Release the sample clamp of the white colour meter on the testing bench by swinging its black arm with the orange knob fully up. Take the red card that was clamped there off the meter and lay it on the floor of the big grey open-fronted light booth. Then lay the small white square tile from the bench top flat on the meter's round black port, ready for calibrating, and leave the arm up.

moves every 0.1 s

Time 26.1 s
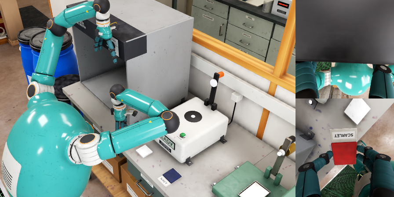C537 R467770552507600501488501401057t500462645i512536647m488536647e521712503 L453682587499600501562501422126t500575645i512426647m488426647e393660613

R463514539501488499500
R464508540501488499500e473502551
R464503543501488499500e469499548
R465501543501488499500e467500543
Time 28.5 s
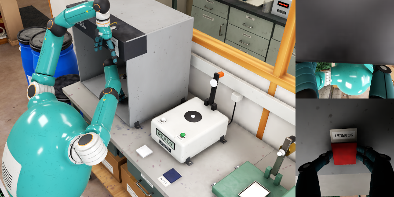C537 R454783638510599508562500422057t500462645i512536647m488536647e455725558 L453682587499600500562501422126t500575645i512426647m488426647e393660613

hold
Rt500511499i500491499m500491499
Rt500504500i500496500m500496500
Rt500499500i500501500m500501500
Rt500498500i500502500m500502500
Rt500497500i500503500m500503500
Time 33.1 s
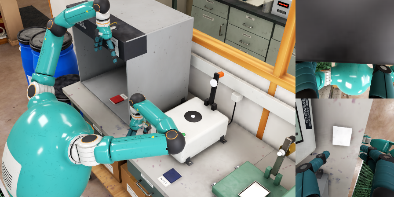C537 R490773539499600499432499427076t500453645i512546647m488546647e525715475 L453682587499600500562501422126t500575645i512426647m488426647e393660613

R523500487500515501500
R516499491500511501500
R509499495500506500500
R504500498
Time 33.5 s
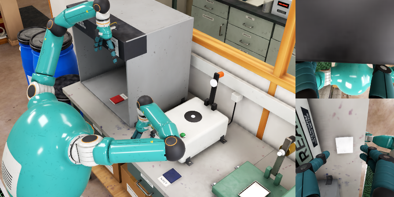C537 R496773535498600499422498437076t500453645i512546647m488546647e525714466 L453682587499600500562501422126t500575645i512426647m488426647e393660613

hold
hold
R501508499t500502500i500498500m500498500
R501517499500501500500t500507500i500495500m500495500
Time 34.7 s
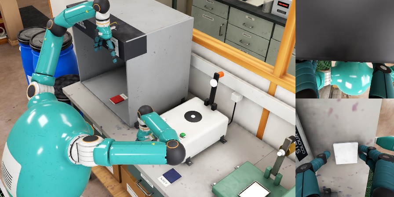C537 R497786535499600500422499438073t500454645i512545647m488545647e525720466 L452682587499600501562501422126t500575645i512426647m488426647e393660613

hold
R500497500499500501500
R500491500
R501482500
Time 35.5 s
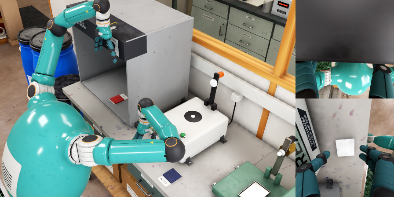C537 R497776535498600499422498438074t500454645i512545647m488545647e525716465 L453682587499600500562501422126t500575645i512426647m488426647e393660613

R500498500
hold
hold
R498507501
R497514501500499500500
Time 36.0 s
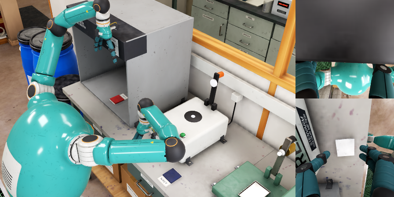C537 R497778535498600499422498438074t500454645i512545647m488545647e525716466 L453682587499600500562501422126t500575645i512426647m488426647e393660613

R497518501500498500500
R498517501500498500500
R498514501
R499511500
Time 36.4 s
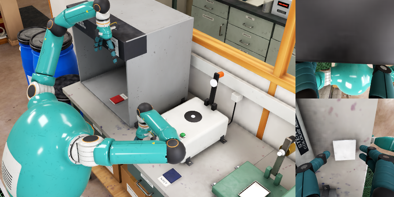C537 R496784535498600498423498436074t500454645i512545647m488545647e526720467 L453682587499600500562501422126t500575645i512426647m488426647e393660613

R500509500
R500508500e500500501
hold
hold
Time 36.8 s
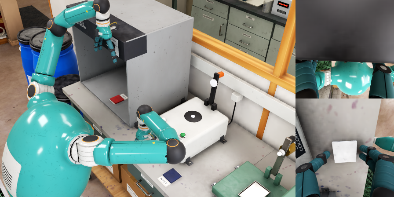C537 R496786535499600499423498436074t500454645i512545647m488545647e526720467 L453682587499600500562501422126t500575645i512426647m488426647e393660613

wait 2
R500503500
R500504500
hold
Rt500499501
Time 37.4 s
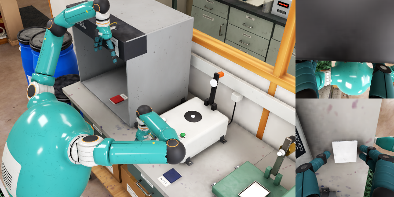C537 R496787536499600500423499436073t500455645i512545647m488545647e526720467 L452682587499600500562501422126t500575645i512426647m488426647e393660613

Rt500498501
hold
Rt500504500i500496500m500496500
R500504500499500501500t500512500i500488500m500488500
R499504500500500500500i500488500
Rt500503500i500499500m500499500
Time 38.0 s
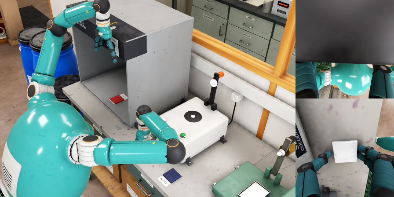C537 R496786536500600500423500436065t500458646i512539647m488540647e526720467 L453682587499600500562501422126t500575645i512426647m488426647e393660613

Rt500508499i500495499m500494499
R500504499t500512498i500491499m500491499
Rt500514498i500490499m500489499
Rt500515498i500489499m500490499
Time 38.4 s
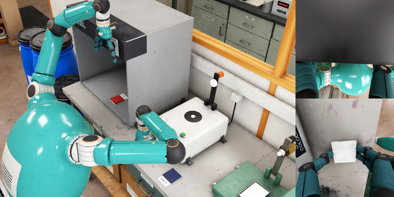C537 R496787536500600500423500436056t500463645i512535646m488536646e526720467 L453682587499600500562501422126t500575645i512426647m488426647e393660613

Rm500490499
Ri500489499
hold
R500502499
R500496499
R500488499
R500474500
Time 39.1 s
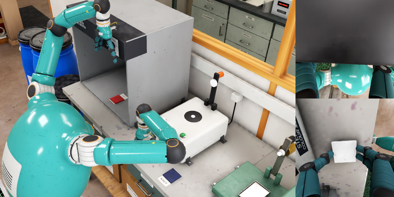C537 R496783535500600500423500436055t500463645i512535647m488535647e525719467 L453682587499600500562501422126t500575645i512426647m488426647e393660613

R501462499
R502452499
R502447498
R503445499
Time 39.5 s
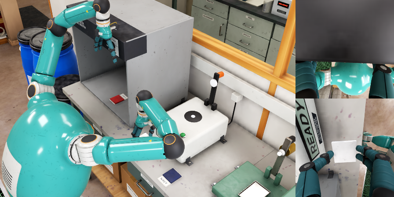C537 R496762535500600500423500436055t500463645i512535647m488536647e524711465 L453682587499600500562501422126t500575645i512426647m488426647e393660613

R505446500e494476499
R514450505
R525457511
R536475517
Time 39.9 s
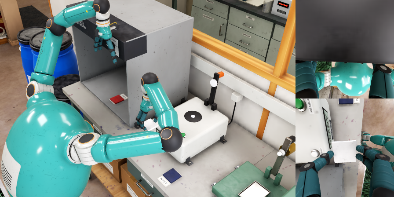C537 R504742538500600500423499436055t500463645i512535647m488536647e522703466 L452682587499600500562501422126t500575645i512426647m488426647e393659613

R545488522
R549499524
R550504524
R550507524501501499500
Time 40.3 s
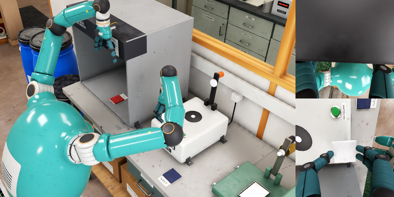C537 R524742548499600499423499436055t500463645i512535647m488536647e523705475 L453682587499600501562501422126t500575645i512426647m488426647e393659613

R550508525
R550508525
R549507525
R545506523
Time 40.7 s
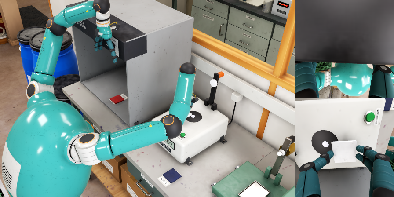C537 R545744559498600500422498437055t500463645i512535647m488536647e523707488 L453682587499600501562501422126t500575645i512426647m488426647e393659613

R540508520
R528509515
R516511509
R508512504
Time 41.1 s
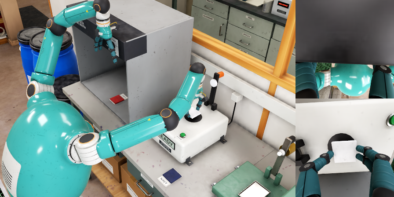C537 R555748564499600500422499437055t500463645i512535647m488536647e521709500 L453682587499600501562501422126t500575645i512426647m488426647e393659613

R505513503
R503512502
R502511502
R501507501
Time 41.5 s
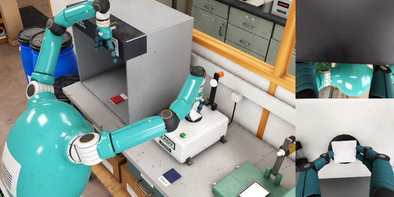C537 R556753565499600500422499437055t500463645i512535647m488536647e521711501 L453682587499600500562501422126t500575645i512426647m488426647e393659613

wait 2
Rt500507499i500494499m500495499
Rt500501500i500500501m500500501
Rt500498500i500502500m500502500
Rt500497500i500503500m500503500
Rt500496500i500504500m500504500
Rt500493500i500507500m500507500
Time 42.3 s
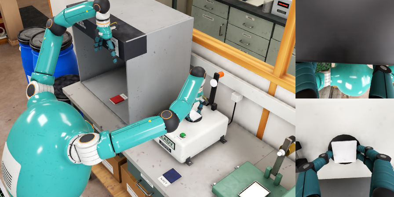C537 R556753565500600500422500437061t500460646i512539647m488539647e521712501 L453682587499600500562501422126t500575645i512426647m488426647e393659613

Rt500486500i500515500m500515500
Rt500482500i500518500m500518500
hold
Ri500508499
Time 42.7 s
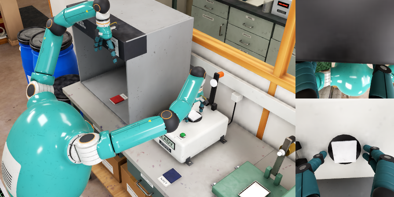C537 R556753565500600500422500437096t500443646i512556647m488556647e521712501 L453682587499600500562501422126t500575645i512426647m488426647e393659613

Ri500503499
hold
hold
hold
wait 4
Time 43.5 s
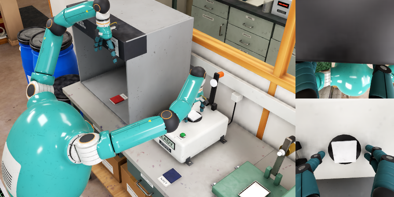C537 R556753565500600500422500437101t500440646i512559647m488558647e521712501 L453682587499600500562501422126t500575645i512426647m488426647e393659613

R500496499
R499489499
R498481493501501499500
R496477484502500498500
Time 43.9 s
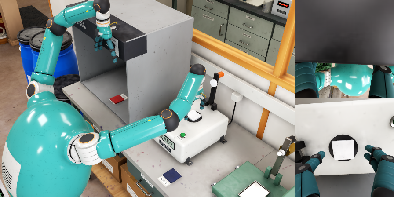C537 R556748563501600501422501437101t500440646i512559647m488558647e521709500 L453682587499600500562501422126t500575645i512426647m488426647e393659613

R496474472503500496500
R495472462504500495500
R495470456504500494500e501485444
R495471455504500494500
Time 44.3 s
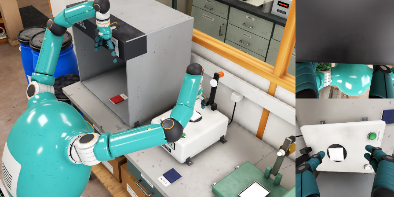C537 R554737549508599506423510437101t500440646i512559647m488558647e523704480 L453682587499600500562501422126t500575645i512426647m488426647e393659613

R496476463504500496500
R497481474503500497500
R498491486501500499500
R500497495
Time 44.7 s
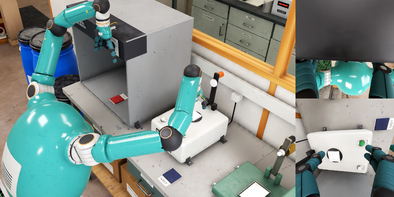C537 R553729537513599511423517438101t500440646i512559647m488558647e521701466 L453682586499600500562501422126t500575645i512426647m488426647e393660613

R501500499500500500500
R500500500
hold
hold
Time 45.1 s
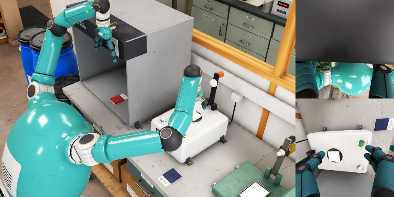C537 R553729537514598511423517438101t500440646i512559647m488558647e521701466 L453682587499600500562501422126t500575645i512426647m488426647e393660613

hold
hold
hold
hold
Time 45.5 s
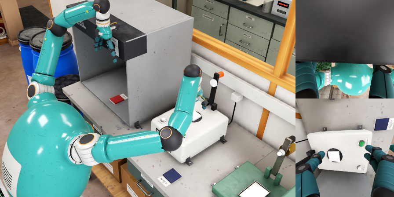C537 R553729537514599511423517438101t500440646i512559647m488558647e521701466 L453682587499600500562501422126t500575645i512426647m488426647e393660613

hold
hold
hold
hold
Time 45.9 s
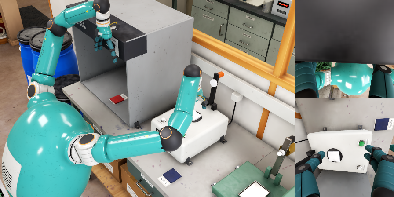C537 R553729537514599511423517438101t500440646i512559647m488558647e521701466 L453682587499600500562501422126t500575645i512426647m488426647e393660613

done
